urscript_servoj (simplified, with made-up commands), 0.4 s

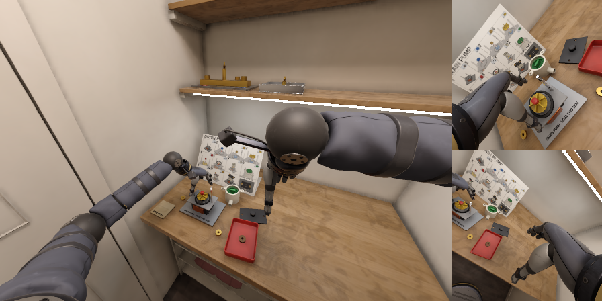R joints 116 15 -84 111 81 -96 95, 440 35 382, 0 0 -100, 100 0 0, 96, tips 15 -12 123, 21 106 124, 4 106 125, -13 107 122, -28 104 102. L joints 42 52 -31 87 67 -68 -8, 607 355 143, 0 0 -100, -91 41 0, 96, tips 15 12 123, 24 -103 125, 6 -106 126, -10 -40 66, -22 -39 59. Torso joints 774. Base. Camera 135 35 653, 81 33 -48, 38 -93 0
right: servoj([2.0240, 0.2561, -1.4730, 1.9361, 1.4135, -1.6814, 1.6623])
right: rq_move(0)
right: set_thumb([0.015, -0.012, 0.123])
right: set_index([0.021, 0.106, 0.124])
right: set_middle([0.004, 0.106, 0.125])
right: set_ring([-0.013, 0.107, 0.122])
right: set_little([-0.028, 0.104, 0.102])
left: servoj([0.7326, 0.9146, -0.5359, 1.5199, 1.1628, -1.1866, -0.1481])
left: rq_move(0)
left: set_thumb([0.015, 0.012, 0.123])
left: set_index([0.024, -0.103, 0.125])
left: set_middle([0.006, -0.106, 0.126])
left: set_ring([-0.010, -0.040, 0.066])
left: set_little([-0.022, -0.039, 0.059])
set_torso([0.774])
set_base([0.000, 0.000, 0.0000])

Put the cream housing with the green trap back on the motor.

right: servoj([2.0232, 0.2574, -1.4734, 1.9356, 1.4131, -1.6805, 1.6608])
left: servoj([0.8924, 0.8084, -0.5872, 1.5114, 0.9943, -1.3082, 0.1058])
left: set_thumb([0.015, 0.010, 0.124])
left: set_index([0.024, -0.104, 0.125])
left: set_middle([0.006, -0.104, 0.126])
left: set_little([-0.021, -0.039, 0.059])
set_base([0.000, 0.000, 0.0002])
